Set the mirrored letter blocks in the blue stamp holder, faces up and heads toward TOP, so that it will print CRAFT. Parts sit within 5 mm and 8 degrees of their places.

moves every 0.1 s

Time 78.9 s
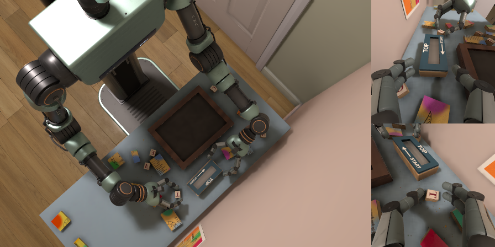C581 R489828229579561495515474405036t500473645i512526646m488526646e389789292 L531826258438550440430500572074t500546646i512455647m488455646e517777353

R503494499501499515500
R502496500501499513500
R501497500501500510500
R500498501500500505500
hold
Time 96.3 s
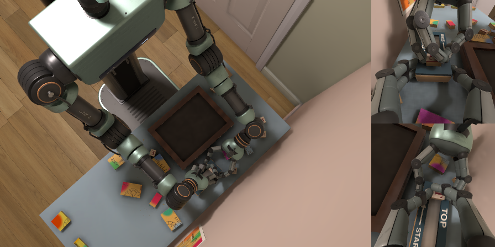C581 R522825254552574543581474447007t500492642i512504643m488527649e436780286 L527831255438549439430500572059t500540645i512464646m488462646e517776349

R500497500i500496497m500468487
R499497501m500469488
hold
Ri500498498
hold
R498496501
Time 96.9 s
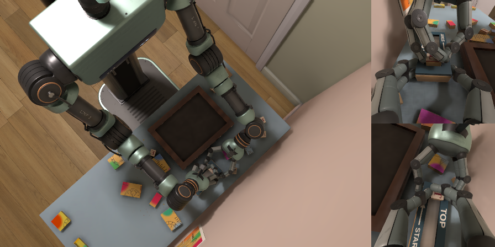C581 R522824254551574543581475447007t500490643i512503641m488526649e436780285 L527831255438549439430500572059t500540645i512464646m488462646e517776350

R498493501
R499492501t500515492i500499500
hold
hold
R499494501
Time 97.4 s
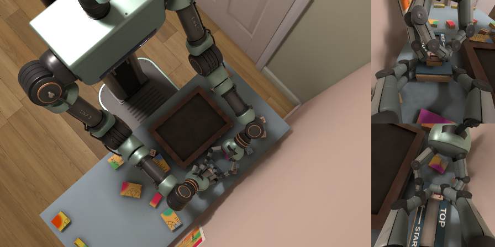C581 R522823254551575543581476447006t500490643i512501641m488526649e436780285 L527831255438549439430500572059t500540646i512465646m488463646e517776350

hold
Rt500514493m500475492
R501497500502500499500t500506497m500486496
R503499498505501498500t500498501m500501500
R503502497507501497500t500495502i500501500m500503500
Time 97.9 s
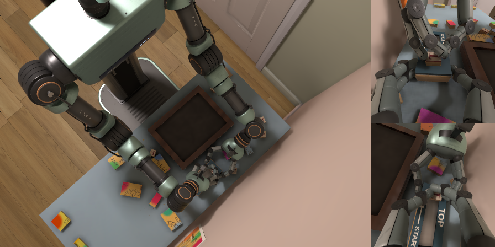C581 R523822254552572546581477446003t500492642i512502641m488524649e436779284 L527831255438550439430501572059t500539645i512464646m488462646e517776350

R502505497506501496500t500495501i500503500m500506500
R502505498504500497500t500495501i500505501m500506500
R501505498t500490501i500512502m500503499
R500504499t500496503i500506506m500489498 Li500519497m500521496
R500502500t500496502i500505505m500489498
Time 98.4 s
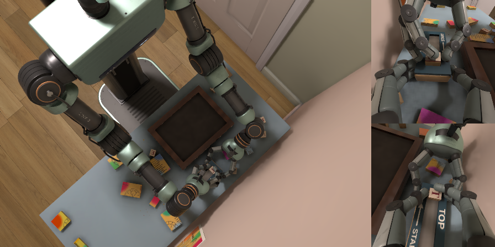C581 R524824253554567550580477444020t500482644i512511643m488528648e436778280 L527831255438550439430500572059t500539645i512463646m488461646e517776349

Rt500497501i500502503
Ri500496501m500498499
hold
Ri500495500
Ri500494499
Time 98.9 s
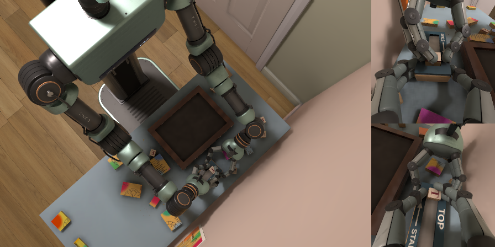C581 R524824253555567550579477444019t500479645i512508647m488522647e436778280 L527831255438550439430500572059t500539645i512463646m488461646e517776350

Rt500507498i500495497m500493498
Rt500514495i500491495m500488496
Rt500515494i500491495m500486495
Rt500510496i500495498m500488496
Rt500510496i500497499m500485495
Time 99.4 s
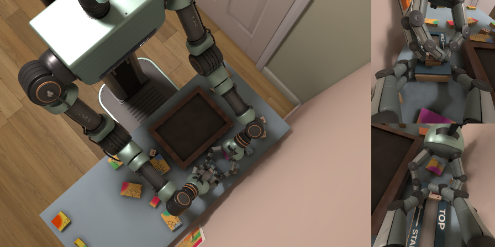C581 R524824253555567550580477444008t500485643i512498642m488522647e436778280 L527831255438550439430500572059t500539645i512463647m488462646e517776350

R499499501500501499500t500511496i500498499m500483495
R499499501500503499500t500513495i500497499m500481494
R499499501500504500500i500497499
R499499502500507500500
R499499502500509500500t500511495m500480493
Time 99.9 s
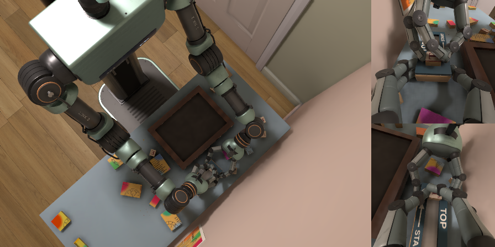C581 R523824253558567547576477439006t500486644i512496641m488523647e434780283 L527831255438550439430500572059t500539645i512464647m488462646e517776350

R499499502500509500500
R499499501500509500500m500479492
hold
hold
hold
hold
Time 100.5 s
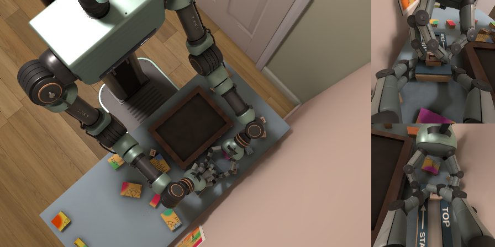C581 R523824254563567540569477431006t500486643i512495641m488523647e431783287 L527831255438550439430500572059t500540646i512464647m488462646e517776350

hold
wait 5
R500500500500496500500t500513494i500498498m500478491
R500502499500491500500t500514494i500497498m500477491
R500503499500489500500m500476491
R500503499500489500500t500514494
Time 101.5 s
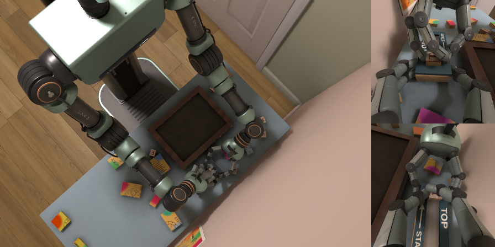C581 R523824253558567546575477438005t500486643i512494640m488522647e434780283 L527831255438550439430500572059t500540646i512464647m488462646e517776350

R500502500500493500500 L499502501
R499502500500497500500 L499503501
Rt500515493m500477491 L499504501
R499499500 L499505501
R500484500 L499507501
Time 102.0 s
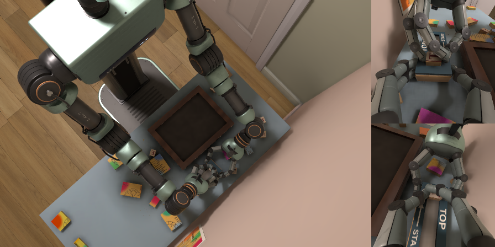C581 R523825253555567550579476444004t500486643i512494640m488523647e435778281 L527832255438549439430501572059t500540645i512464646m488462646e517775349

R500469500t500514494
R501467501t500518491i500497499m500477492 L500505502
R498483501i500494498m500487496 L499502503
R499495500t500514493i500492497 L499501503
Rt500497504i500508506m500507507
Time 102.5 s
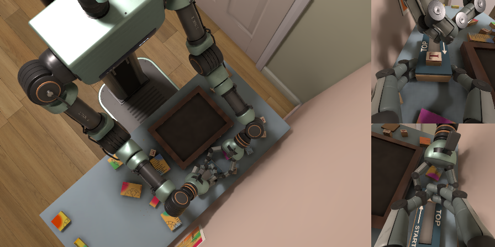C581 R523815253555567550579477444000t500493642i512496641m488502641e435779281 L527831255438549439430500572059t500540645i512464646m488463646e517776349

R500499500i500508505m500506506
Rt500499503m500504505
R499499501t500503501m500498501 L499499501500500500500
Rt500505500i500502501m500496500
Rt500509496i500494498m500493497
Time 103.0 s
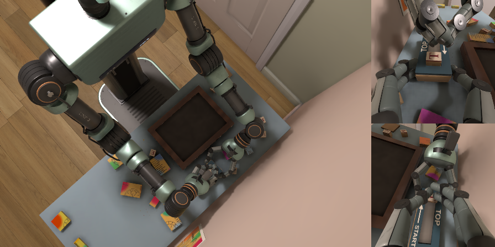C581 R523815253555567550579477444000t500493646i512504646m488506647e435779281 L527831255438549439430501572059t500540645i512464647m488463646e517776350

Rt500516491i500487494m500487494
Rt500520488i500484492m500484492
Rt500516491i500488493m500488494
Rt500509495i500493496m500494497
Rt500501499i500499499m500499500
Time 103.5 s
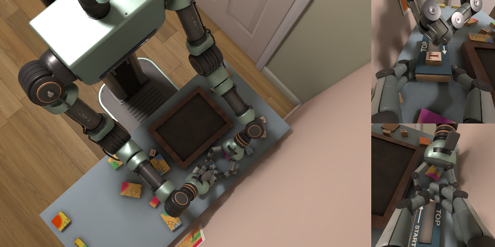C581 R523815253555567550579477444000t500496644i512501645m488502645e435779281 L527831255438549439430501572059t500540645i512464647m488463646e517776350

Rt500498501i500501501m500502501
Rt500499500i500501500
hold
hold
hold
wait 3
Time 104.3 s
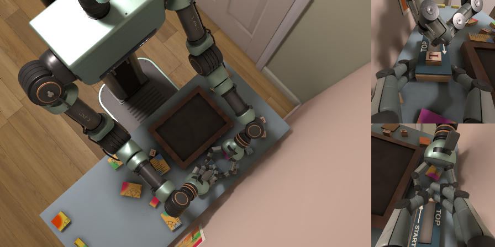C581 R523815253555567550579477444000t500494644i512503646m488503646e435779281 L527831255438549439430501572059t500540645i512464647m488462646e517776350

hold
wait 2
Ri500499500m500499500
hold
Rt500501500
hold
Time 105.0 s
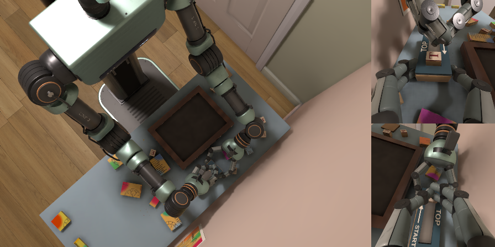C581 R523815253555567550579477444000t500494644i512503646m488503646e435779281 L527831255438549439430501572059t500540645i512464647m488463646e517776350

hold
Rt500502500
hold
R492497501500504500500t500498500i500503500m500504500
R483495502499509501500t500488501i500512501m500513501
R471495503499513501500t500482501i500515500m500515500
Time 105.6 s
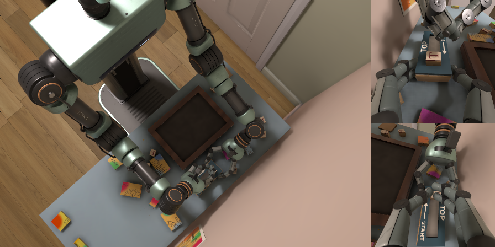C581 R518814253559568544574477437003t500489645i512509646m488510647e431782284 L527831255438549439430501572059t500540645i512464647m488462646e517776350

R462496504499517501500t500482500i500519500m500518500
R455499504499518502500
R452501505499519502500
R452503505499519501500t500498500
R451504505499519501500
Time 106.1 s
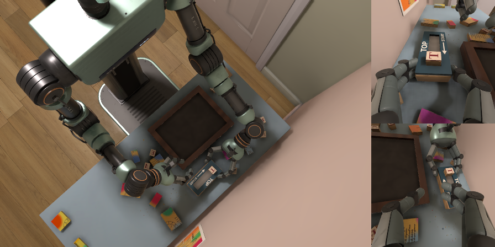C581 R494814255568570521549477416033t500474645i512525646m488524646e405791298 L527831255438549439430501572059t500540645i512464647m488462646e517776350

R451505505500518502500
R451507505500518502500
R451509504500519502500
R452509504500519502500
R459509505500519502500
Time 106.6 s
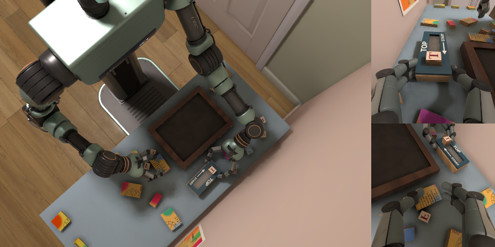C581 R469819257568573497519479404034t500474645i512525646m488525646e369785307 L527831255438549439430501572059t500540645i512464647m488462646e517776349

R465509505500519502500
R475507503499516502500
R483506502499512501500
R492503501500507501500
hold
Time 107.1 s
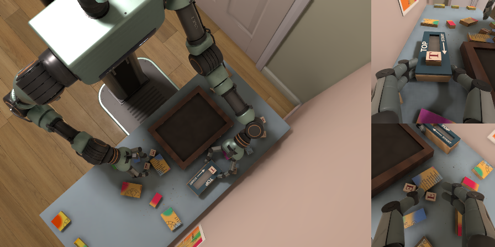C581 R459822258564574482497479402034t500474645i512525646m488525646e356778315 L527831255438549439430501572059t500540645i512464647m488462646e517775349

hold
hold
hold
R500499502
hold
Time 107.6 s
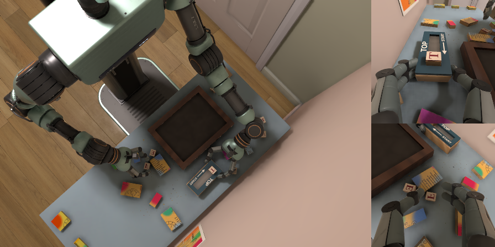C581 R459822258564575482497479402034t500474645i512525646m488525646e357778315 L527831255438549439430501572059t500540645i512464647m488462646e517776349

hold
hold
hold
hold
hold
hold
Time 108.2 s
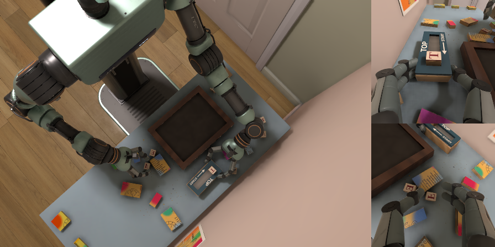C581 R459822258564575482497479402034t500474645i512525646m488525646e357778315 L527831255438549439430501572059t500540645i512464647m488462646e517776349

hold
R499507501
R498514501500501499500
R498517502
R499515501t500503500i500497500m500496500
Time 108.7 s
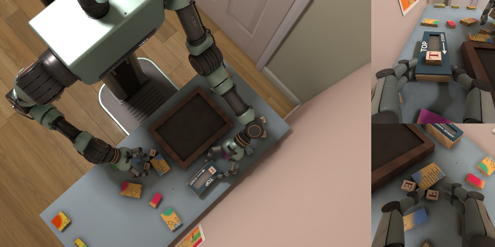C581 R458828258565574482496479402034t500474645i512525646m488525646e358779318 L527831255438549439430501572059t500540645i512464647m488462646e517776349

R500512501t500504500i500496500
R500508501t500504500m500496500
Rt500504500i500496500m500496500
Rt500504500i500496500m500496500
Rt500504500i500496500m500496500
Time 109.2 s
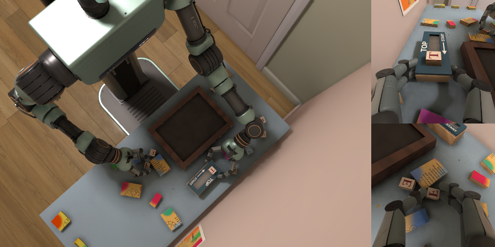C581 R458831258565574481496479402023t500479645i512519646m488519647e359780319 L527831255438549439430501572059t500540645i512464647m488462646e517776349

Rt500503499i500499499m500498499
Rt500510496i500494498m500492497
Rt500517493i500489496m500486495
R500496500t500514494i500491497m500487495
R500491500t500513495i500493498m500485495
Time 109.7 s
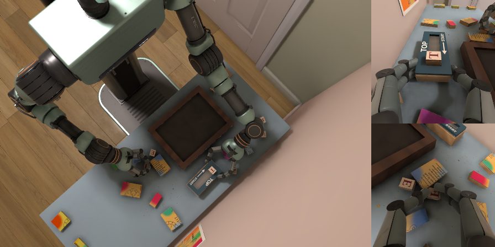C581 R459830258565574481496479402013t500484644i512509643m488521647e359780319 L527831255438549439430501572059t500540645i512464647m488462646e517776349

R499485501t500510496
R499482501t500509497i500500501m500485495
R500481501t500507498i500502501m500487496
R500482501
R500489501t500506498i500503501m500488497
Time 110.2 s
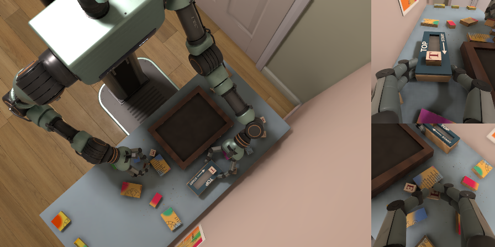C581 R458821258565574481496479402014t500484644i512509643m488521647e356778315 L527831255438549439430501572059t500540645i512464647m488462646e517776349

Rt500505498m500489497
Rt500505499i500503501
Rt500504499
R501498500500499500500
R507494499499495500500m500489497
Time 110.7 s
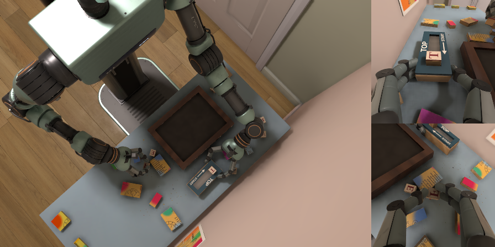C581 R459821258565574482498479402016t500482645i512512644m488520647e356778314 L527831255438549439430501572059t500540645i512464647m488462646e517776349

R515491498499490500500
R526490496499486500500m500490497
R534490495499483500500
R541490494499481500500m500491497 L500499501
R544491494499481500500
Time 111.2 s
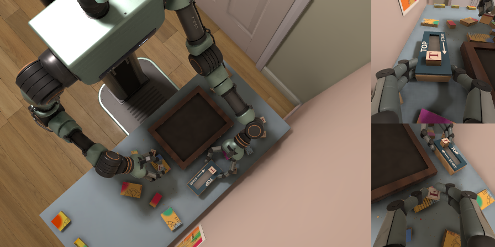C581 R476816255567574500525477406016t500482645i512512644m488520647e374787307 L527831255438549439430501572059t500540645i512464647m488462646e517776349

R546493494499481500500t500505499i500501501
R547495494499481500500
R547496493498481500500
R546498493498482500500t500505498m500492498
R546500494499482500500t500504498i500501500m500493498
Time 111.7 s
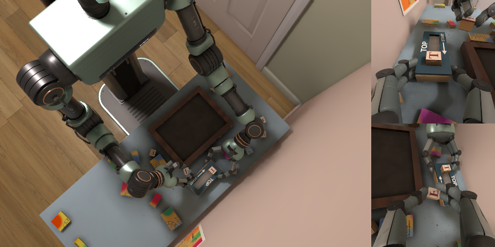C581 R501815251564574521556475421017t500482645i512513645m488519647e408791298 L527831255438549439430501572059t500540645i512464647m488462646e517776350

R545501494499481499500t500503499
R540503494498481499500
R532505495498482500500t500504499m500492498
R522504497499485500500
R514503498499489499500t500505498
